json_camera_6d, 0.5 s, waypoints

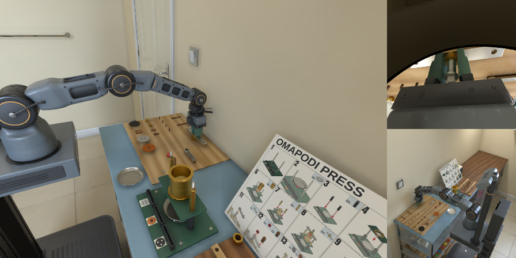R 16 16 1013, 1 85 52, 48 45 -75, 22. Base. Camera 557, 5 -87 -49
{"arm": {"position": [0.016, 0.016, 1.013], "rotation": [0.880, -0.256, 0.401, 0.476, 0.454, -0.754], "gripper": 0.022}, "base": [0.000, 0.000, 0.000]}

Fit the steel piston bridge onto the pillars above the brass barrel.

{"arm": {"position": [0.015, -0.010, 0.959], "rotation": [0.880, -0.258, 0.400, 0.476, 0.453, -0.754], "gripper": 0.012}, "base": [0.000, 0.000, -0.001]}
